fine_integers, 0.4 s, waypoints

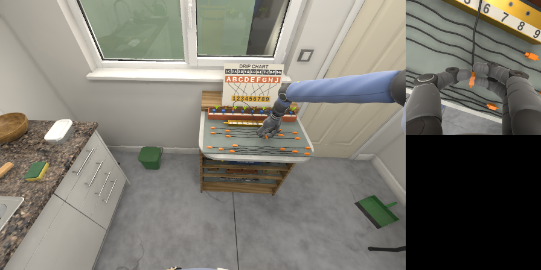R 913 -389 888, 13 5 -99, 30 -95 -1, 3, tips 0 -15 158, 15 8 159, -15 13 160. Base. Camera 139 -7 1710, 68 2 -73, 2 -100 0
91289,-38889,88754,-30731,-4715,-2052,261,0,-1482,15842,1517,786,15918,-1517,1271,16045,0,0,0

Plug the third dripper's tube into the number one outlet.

89012,-35880,87031,-31045,-4144,-312,0,0,-767,15451,1517,386,15718,-1517,475,15647,-11,-7,-8
